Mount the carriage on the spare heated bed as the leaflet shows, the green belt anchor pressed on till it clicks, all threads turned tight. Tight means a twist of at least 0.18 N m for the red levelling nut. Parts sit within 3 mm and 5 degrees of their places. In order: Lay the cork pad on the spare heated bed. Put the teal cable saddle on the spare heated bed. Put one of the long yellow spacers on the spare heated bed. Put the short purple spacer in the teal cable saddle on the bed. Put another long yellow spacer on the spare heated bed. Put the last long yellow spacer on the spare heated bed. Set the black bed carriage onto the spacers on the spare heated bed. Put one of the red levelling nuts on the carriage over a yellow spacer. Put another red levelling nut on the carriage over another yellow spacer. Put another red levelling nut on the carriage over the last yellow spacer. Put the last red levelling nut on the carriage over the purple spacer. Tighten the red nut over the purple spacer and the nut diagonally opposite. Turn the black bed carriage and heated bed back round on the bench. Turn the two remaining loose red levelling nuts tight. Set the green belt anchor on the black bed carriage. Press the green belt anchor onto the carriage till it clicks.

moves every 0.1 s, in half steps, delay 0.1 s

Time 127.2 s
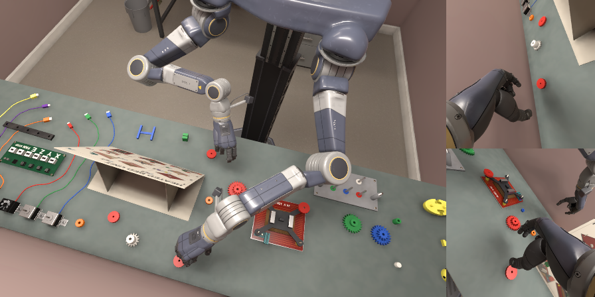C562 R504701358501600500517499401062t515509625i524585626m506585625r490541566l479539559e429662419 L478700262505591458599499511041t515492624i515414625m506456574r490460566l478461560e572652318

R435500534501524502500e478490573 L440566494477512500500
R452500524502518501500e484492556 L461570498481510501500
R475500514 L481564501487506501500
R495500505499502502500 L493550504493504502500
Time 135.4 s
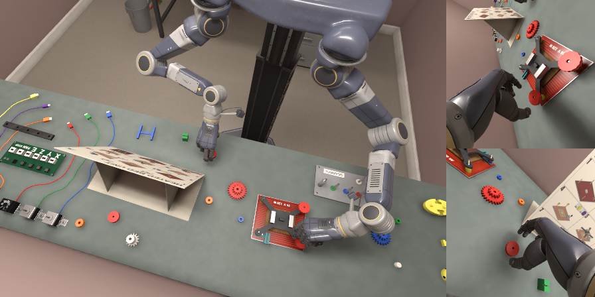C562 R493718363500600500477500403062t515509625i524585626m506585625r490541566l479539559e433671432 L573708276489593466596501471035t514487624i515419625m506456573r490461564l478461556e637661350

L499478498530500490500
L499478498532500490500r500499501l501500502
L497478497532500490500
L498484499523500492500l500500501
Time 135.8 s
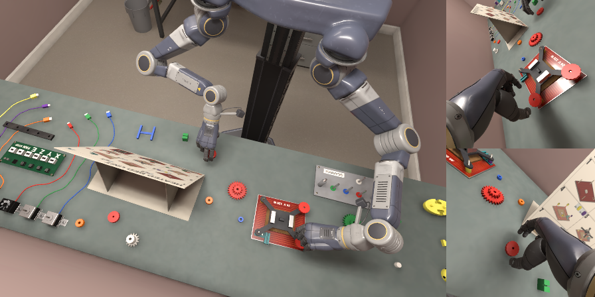C562 R493718363500600500477500403062t515509625i524585626m506585625r490541566l479539559e433671432 L573703276496599489596500471035t514487624i515419625m506456574r490460566l479461559e633652338

L499492502
L501496502502500499500
R501498504
hold
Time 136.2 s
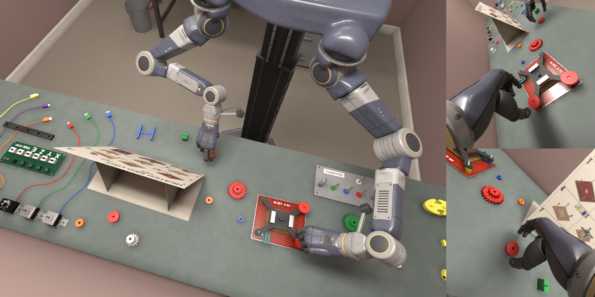C562 R493718363500600500477500403062t515509625i524585626m506585625r490541566l479539559e433671432 L573701276500600500596500471035t514487624i515419625m506456574r490460566l479461559e629649333

hold
hold
R498500501
hold
L499498504
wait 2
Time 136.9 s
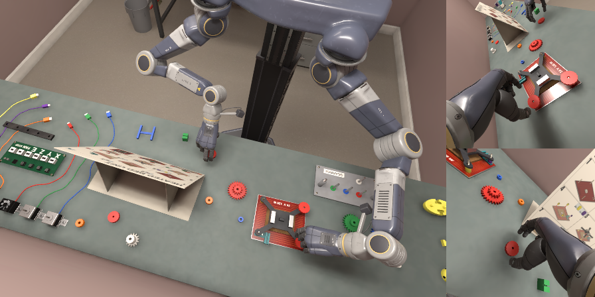C562 R493718363500600500477500403062t515509625i524585626m506585625r490541566l479539559e433671433 L573701276500600500596500471035t514487624i515419625m506456574r490460566l479461559e629649333

R499512504t500504500i500498500m500496500
R499526504i500497500m500495500
R499530504t500504500m500495500
R499526502t500504500i500496500m500495500
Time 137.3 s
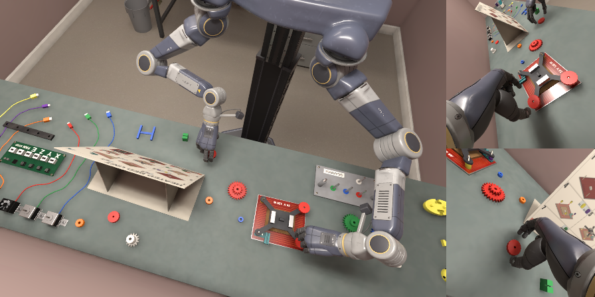C562 R493722363500600500477500403056t515512625i524583626m506581625r490541566l479539559e433671433 L573701276500600500596500471035t514487624i515419625m506456574r490460566l479461559e629649333

R499520502i500496500m500495500
R499514502t500504500i500496500m500495500
Rt500504500i500494500m500495500
Rt500504500i500494500m500495500
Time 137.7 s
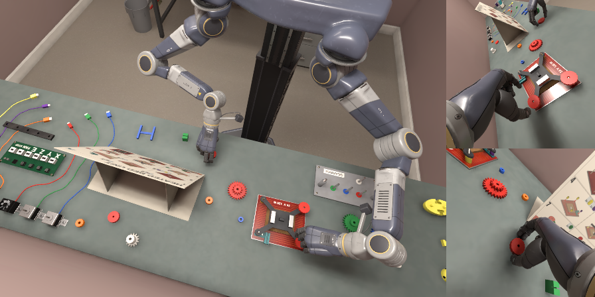C562 R493726363500600500477500403046t515516625i524579626m506575625r490541566l479539559e434672434 L573701276500600500596500471035t514487624i515419625m506456574r490460566l479461559e629649333

Rt500504500i500493500m500495500
Rt500505500i500493500m500495500
R499500502t500500499i500493500m500500499
R499498502t500504499i500497499m500498499
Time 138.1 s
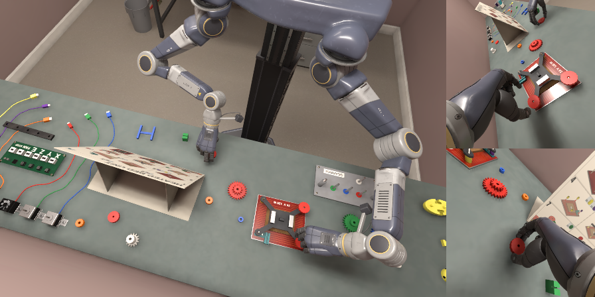C562 R493726363500600500477500403038t515518625i524571626m506571626r490541566l479539559e434672434 L573701276500600500596500471035t514487624i515419625m506456574r490460566l479461559e629649333

R501482502t500512498i499496499m500495499r500500498l500500499
R501462502t501516497i499494498m500493498r500500497l500500497
R499440502500504500500m500494498r500500497l501500497
R505426497500506500500t501514498i499493498r500500497e504502472
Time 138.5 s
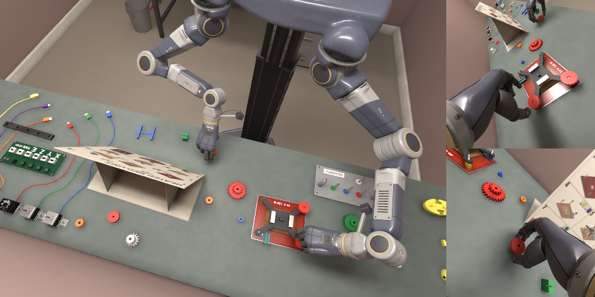C562 R493720363500600500477500403036t515520624i524570626m506570625r490541564l479539557e433672434 L573701276500600500596500471035t514487624i515419625m506456574r490460566l479461559e629649333

R522424481500508500500i499492498m500493498r500500497l501501498e525518440
R540432461499512502500t501516497m500492498r500500497l500500498e548530410
R556458447500514500500t502518496i499491498r500500497l500500498e565528393
R568484436500514500500t502519496m500491497r500500497l500500498e571518393
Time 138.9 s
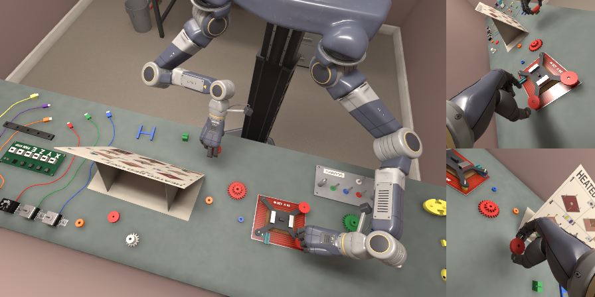C562 R499705357500600500469500405035t515520624i524570625m506570625r490540560l479540555e439675421 L573701276500600500596500471035t514487624i515419625m506456574r490460566l479461559e629649333

R573496433498514499500l500501498e574504398
R573498433498512499500r500501498l500501498e573492408
R573498433498512499500e574484415
R573498433498512499500e576478421
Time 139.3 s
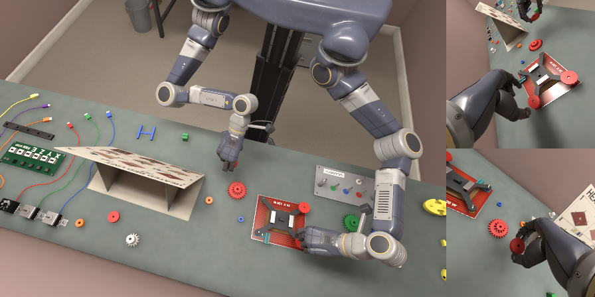C562 R514704341500600501460501409035t516520624i524570625m506570625r490541558l479541552e455677399 L573701275500600500596500471035t514487624i515419625m506456574r490460566l479461559e629649333

R573498431498512499500r499501499l500501499e577474430
R573498431498512499500e580468437
R571500432498514499500e580464443
R568504434496514499500r500501499e581464454
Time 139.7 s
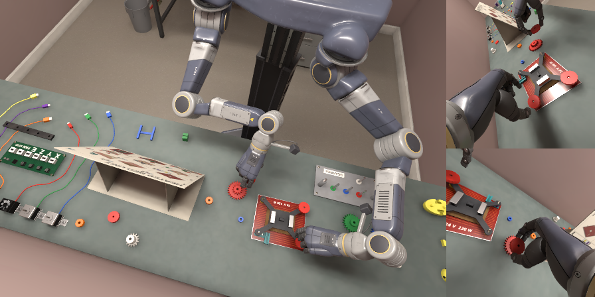C562 R531704326500600501450501413035t516520624i524570625m506570625r490542557l478542551e472671383 L573701275500600500596500471035t514487624i515419625m506456574r490460566l479461559e629649333

R559516444496510499500
R545530457498508499500
R524540473498506499500
R507538490
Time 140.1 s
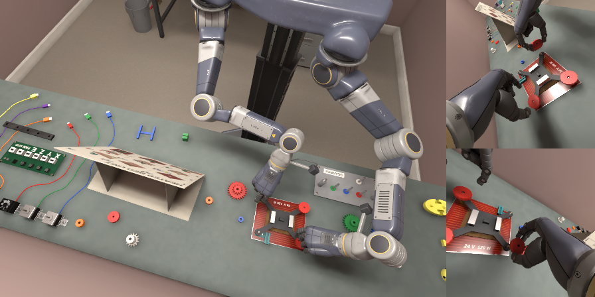C562 R543709314500600501443501418035t516520624i524570625m506570625r490543556l478542551e489665376 L573701276500600500596500471035t514487624i515419625m506456574r490460566l479461559e629649333

R498524499
hold
hold
hold
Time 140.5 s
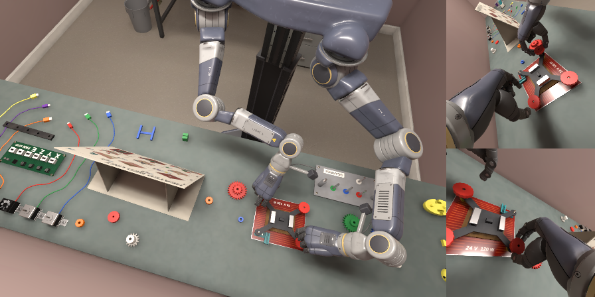C562 R543714314500600500443500418035t516520624i524570625m506570625r490543556l478542551e491666377 L573701276500600500596500471035t514487624i515419625m506456574r490460566l479461559e629649333

R500504500500500506500
R500508500501500511500
R499510502502500507500
R499512502
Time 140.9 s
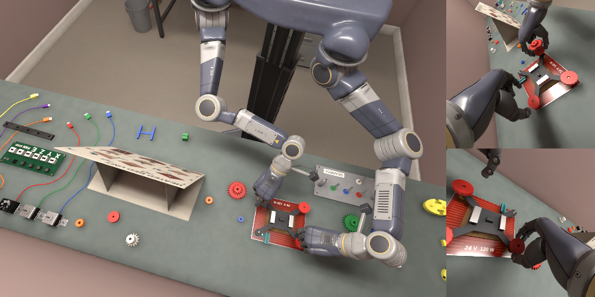C562 R543715313495600501443498418035t516520624i524570625m506570625r490543556l478542551e493666376 L573701276500600500596500471035t514487624i515419625m506456574r490460566l479461559e629649333

R499512504
R499512504
hold
R499502502
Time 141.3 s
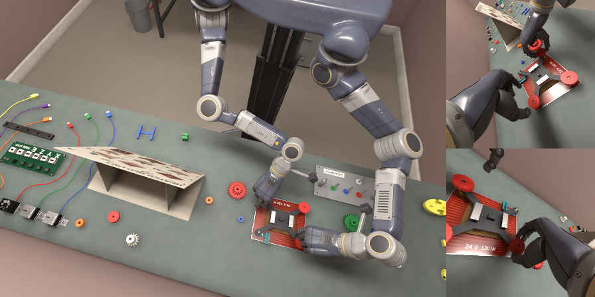C562 R543718313495600502443498418035t516520624i524570625m506570625r490543556l478542551e494666377 L573701276500600500596500471035t514487624i515419625m506456574r490460566l479461559e629649333

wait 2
Rt501514498i499493499m500493498
R499498502t500505499i500498499m500498499
Rt500499500i500501500m500501500
R499498502t500498500i500502500m500502500
Rt500497500i500503500m500503500
Rt500496500i500504500m500504500
Rt500490500i500513500m500512500r500500503l500498504
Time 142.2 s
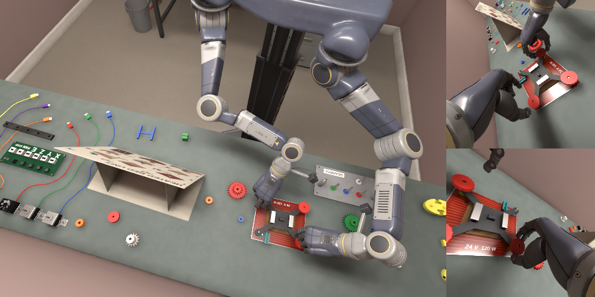C562 R543718313495600502443499418041t515517625i525572625m506572625r490543556l478542551e494666377 L573701276500600500596500471035t514487624i515419625m506456574r490460566l479461559e629649333

Rt500492500m500512500r500499504l500499503
Ri499508500r500498507l501498506
Rt500499500r500499504
Rr500501503l500500503
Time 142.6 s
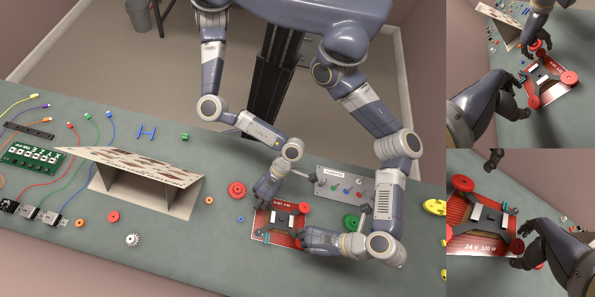C562 R543718313495600501443498418062t515508625i524585626m506585625r490541561l478540555e494666377 L573701276500600500596500471035t514487624i515419625m506456574r490460566l479461559e629649333

R499498504r500500502l500500502
R499492504r500500502
R497476503
R495458505r500499501
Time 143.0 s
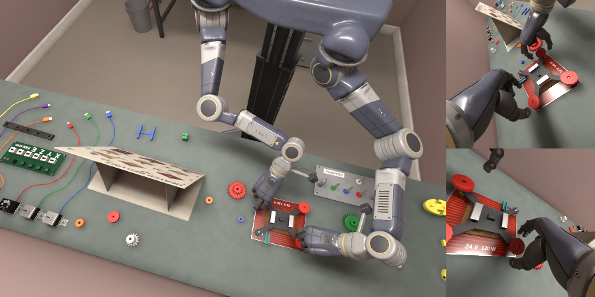C562 R543717313495600502443498418062t515508625i524585626m506585625r490541564l478539559e494666377 L573701276500600500596500471035t514487624i515419625m506456574r490460566l479461559e629649333

R483444518500492500500r500499501l500500501e467488493
R464440532500484500500e440496500
R440456550500478500500e414516520
R424478566500474500500e397532542
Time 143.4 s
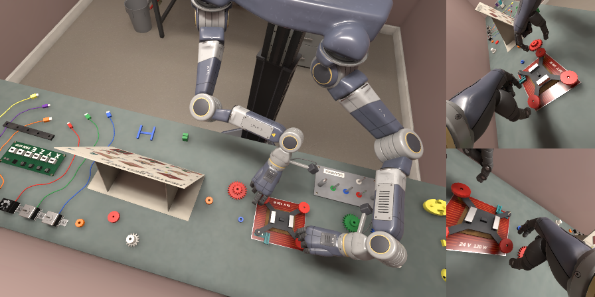C562 R539706316495600501448498415062t515508625i524585626m506585625r490540566l478539560e486665376 L573701275500600500596500471035t514487624i515419625m506456574r490460566l479461559e629649333

R416492572501472498500e392536559
R416496572501470498500e397532573
R416498572500470500500e402526585
R418498573502470501500e407520595
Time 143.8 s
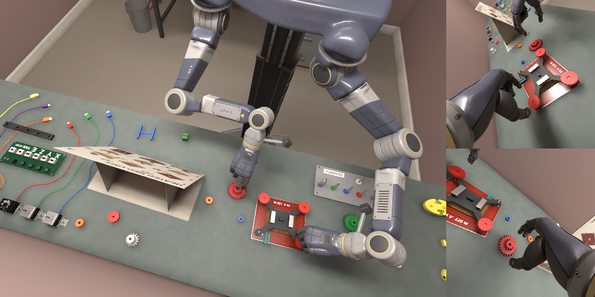C562 R521703331496600499467498406062t515508625i524585626m506585625r490540566l478539560e463672389 L573701276500600500596500471035t514487624i515419625m506456574r490460566l479461559e629649333

R418498573502472501500e410512606
R416496572501472498500e415500618
R414496572501470498500e419484629
R414496570502472501500e428472634
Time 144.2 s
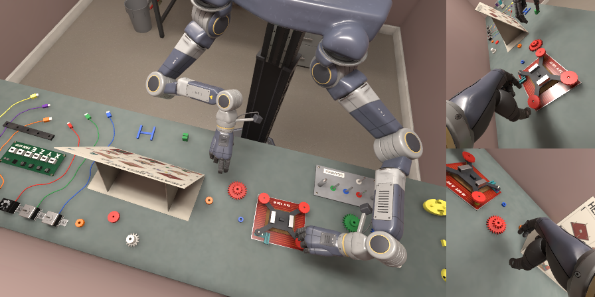C562 R503703346497600499489498401062t515508625i524585626m506585625r490540566l478539560e443675412 L573701276500600500596500471035t514487624i515419625m506456574r490460566l479461559e629649333

R414496570502472501500e436452642
R414498572502472499500e446432649
R413498573502472499500e460414651
R414496572500470500500e476396641
